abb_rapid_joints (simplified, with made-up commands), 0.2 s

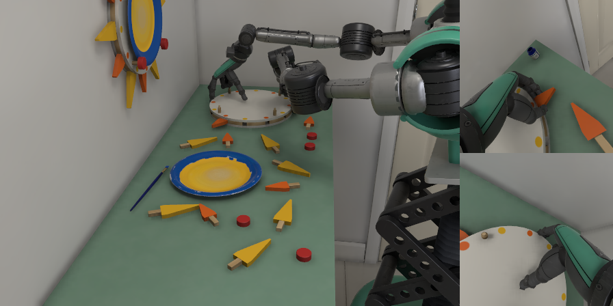R joints 85 16 -58 40 51 -69 17, 730 -184 35, -19 -1 -98, 98 4 -19, 96, tips 16 -12 123, 24 107 124, 6 107 125, -10 40 66, -21 39 60. L joints 86 -7 -84 55 91 -54 -27, 515 -230 21, -1 -1 -100, -12 99 -1, 22, tips 22 -29 124, 25 -66 126, 8 -66 125, -10 -43 56, -22 -42 51. Torso joints 191. Base. Camera 18 1131 603, 42 -78 -46, -89 -46 -3
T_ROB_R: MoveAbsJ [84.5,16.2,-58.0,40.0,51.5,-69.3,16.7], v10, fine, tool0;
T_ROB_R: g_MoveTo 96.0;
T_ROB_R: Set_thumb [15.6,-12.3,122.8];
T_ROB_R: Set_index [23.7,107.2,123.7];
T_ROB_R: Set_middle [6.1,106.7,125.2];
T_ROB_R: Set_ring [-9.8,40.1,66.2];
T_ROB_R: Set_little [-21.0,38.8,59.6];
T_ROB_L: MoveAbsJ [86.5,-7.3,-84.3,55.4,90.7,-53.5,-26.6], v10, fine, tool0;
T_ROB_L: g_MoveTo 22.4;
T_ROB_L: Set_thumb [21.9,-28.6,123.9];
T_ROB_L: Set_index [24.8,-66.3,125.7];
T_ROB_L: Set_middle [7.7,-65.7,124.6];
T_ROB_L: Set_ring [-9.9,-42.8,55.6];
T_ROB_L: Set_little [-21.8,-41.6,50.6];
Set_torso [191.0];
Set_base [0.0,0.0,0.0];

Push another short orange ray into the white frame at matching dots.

T_ROB_R: MoveAbsJ [84.1,17.0,-58.1,41.5,51.3,-70.2,17.6], v30, fine, tool0;
T_ROB_R: g_MoveTo 89.2;
T_ROB_R: Set_thumb [15.5,-12.7,123.5];
T_ROB_R: Set_index [21.2,91.2,127.4];
T_ROB_R: Set_middle [6.0,89.2,126.2];
T_ROB_R: Set_ring [-9.9,40.2,65.4];
T_ROB_R: Set_little [-21.1,39.3,59.2];
T_ROB_L: MoveAbsJ [86.6,-7.0,-84.3,54.7,90.3,-53.3,-26.9], v40, fine, tool0;
T_ROB_L: g_MoveTo 7.9;
T_ROB_L: Set_thumb [19.2,-58.5,112.0];
T_ROB_L: Set_index [21.3,-48.8,119.7];
T_ROB_L: Set_middle [5.9,-52.4,119.3];
T_ROB_L: Set_ring [-10.0,-42.7,55.7];
T_ROB_L: Set_little [-21.3,-41.2,51.0];
Set_base [0.0,0.1,0.0];
